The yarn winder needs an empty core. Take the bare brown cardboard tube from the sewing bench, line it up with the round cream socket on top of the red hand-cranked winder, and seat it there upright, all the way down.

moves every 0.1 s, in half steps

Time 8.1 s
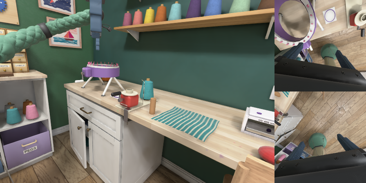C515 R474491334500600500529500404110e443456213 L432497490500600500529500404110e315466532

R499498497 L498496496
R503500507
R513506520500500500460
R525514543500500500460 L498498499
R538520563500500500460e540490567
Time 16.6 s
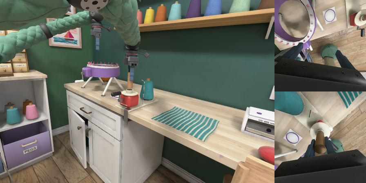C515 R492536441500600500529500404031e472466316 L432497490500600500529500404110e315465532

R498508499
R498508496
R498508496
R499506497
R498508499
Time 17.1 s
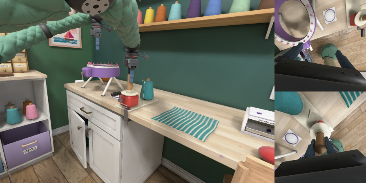C515 R492539441500600500529500404031e472467316 L432497490500600500529500404110e315465532

R498508499
R499508497
R499510497
R499514497
R499498497
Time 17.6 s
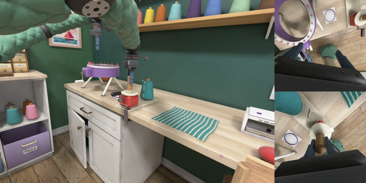C515 R492541441500600500529500404031e473469316 L432497490500600500529500404110e315465532

hold
hold
hold
hold
hold
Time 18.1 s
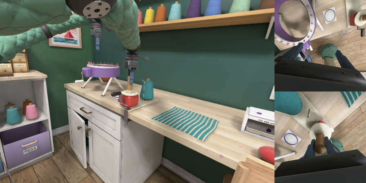C515 R492541441500600500529500404031e473469316 L432497490500600500529500404110e315465532

R498494496500500500496
R498498496
R498504496
R499510497
R499516497500500500500
R499522497
R499522497
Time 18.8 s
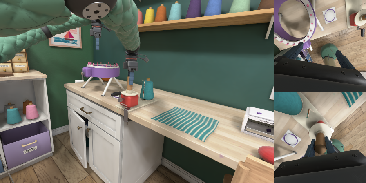C515 R492542441500600500529500404031e473470316 L432497490500600500529500404110e315465532

hold
R498510496
hold
hold
R498510496500500500540
R498508496500500500540
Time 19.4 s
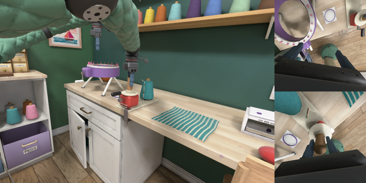C515 R492544441500600500529500404050e473470316 L432497490500600500529500404110e315465532

R498504499500500500540
R498492499500500500540
R497490498500500500531
R498490496
R498482496
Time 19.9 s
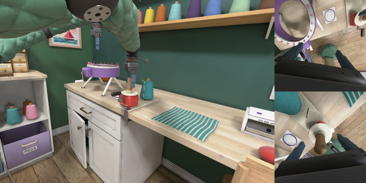C515 R492543441500600500529500404110e473470316 L432497490500600500529500404110e315465532

R499466497
R499442497
R499424497e488476511
R498422496e487474513
R497428498e488480514
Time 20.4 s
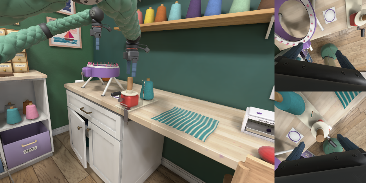C515 R492527441500600500529500404110e471463316 L432497490500600500529500404110e315465532

R499442497e491488513
R499462497
R499482497
hold
hold
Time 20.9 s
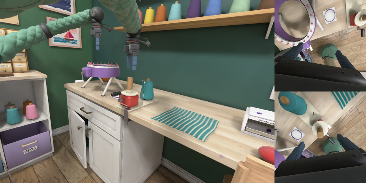C515 R493520441500600500529500404110e469460316 L432497490500600500529500404110e315465532

hold
hold
hold
hold
hold
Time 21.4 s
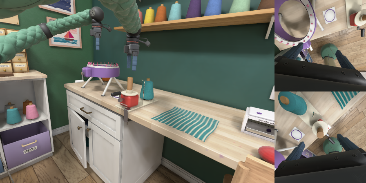C515 R492520441500600500529500404110e469460316 L432497490500600500529500404110e315465532

done
